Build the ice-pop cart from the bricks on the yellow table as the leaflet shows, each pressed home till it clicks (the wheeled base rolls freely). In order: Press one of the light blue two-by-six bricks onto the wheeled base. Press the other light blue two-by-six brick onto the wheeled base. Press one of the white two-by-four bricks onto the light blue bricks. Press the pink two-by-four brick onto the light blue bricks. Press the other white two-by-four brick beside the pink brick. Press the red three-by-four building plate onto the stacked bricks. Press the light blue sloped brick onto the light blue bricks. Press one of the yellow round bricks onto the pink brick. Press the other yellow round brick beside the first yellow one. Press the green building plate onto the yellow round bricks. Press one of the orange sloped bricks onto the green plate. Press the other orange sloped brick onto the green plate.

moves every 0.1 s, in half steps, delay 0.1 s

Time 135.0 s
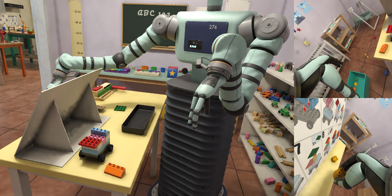C520 R389582472499600501459500409024t513520604i517557605m503557605e461541529 L537552370500600500561500580080t513510603i518411604m503410605e585561424

R503374499499522497500t501527490i500481493
R508376495501524498500
R518380486500526500500
R533388470498528499500
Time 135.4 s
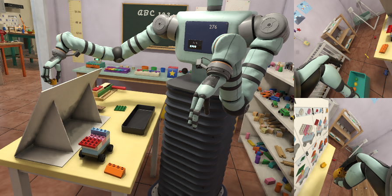C520 R391555470499600501443500418024t512520604i517557605m503557605e456533535 L536552370500600500561500580080t513510603i518411604m503410605e585561424

R551404451498528499500e480472490
R565426435498530499500e481480476
R576448424501532498500e483486466
R584468421501532498500e484490453
